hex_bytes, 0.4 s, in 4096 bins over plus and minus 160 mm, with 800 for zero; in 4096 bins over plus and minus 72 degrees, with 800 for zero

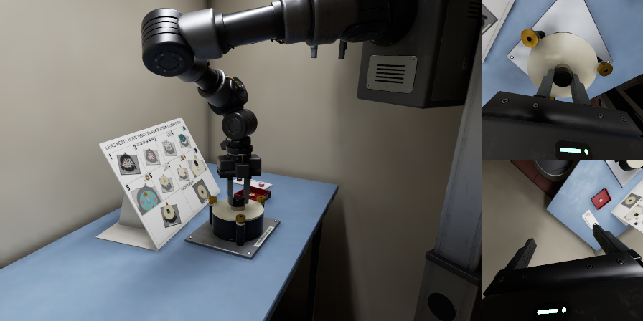R 289 -9 1198, 0 100 0, -88 0 -48, 110. L 1 377 871, 0 100 0, 97 0 24, 32. Base. Camera 479, 1 29 96, 100 -2 0

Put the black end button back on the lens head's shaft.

8008008008008008000007FE7FF8197F9800800940800800800
